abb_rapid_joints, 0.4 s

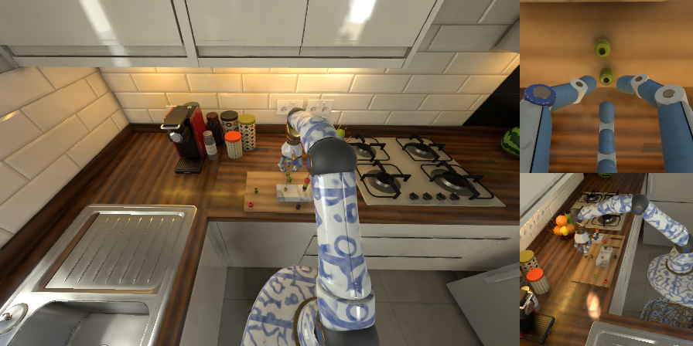R joints -16 43 -5 67 4 70 -58, 615 134 977, 0 0 -100, 36 93 0, 27, tips 0 -21 147, 18 11 147, -18 11 147. Torso joints 521. Base. Camera 19 165 1546, 68 12 -72, 18 -98 0
MoveAbsJ [-16.3,42.7,-4.9,67.4,3.5,70.2,-57.5], vmax, fine, tool0;
g_MoveTo 26.5;
Set_thumb [0.0,-21.0,146.8];
Set_index [18.4,10.8,146.6];
Set_middle [-18.4,10.9,146.6];
Set_torso [521.3];
Set_base [0.0,0.0,0.0];

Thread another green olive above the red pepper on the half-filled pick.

MoveAbsJ [-16.1,44.5,-4.5,70.6,3.5,65.1,-57.6], vmax, fine, tool0;
g_MoveTo 23.3;
Set_thumb [0.0,-18.0,146.8];
Set_index [16.4,8.8,146.6];
Set_middle [-16.4,8.9,146.6];
Set_base [0.1,0.0,0.0];
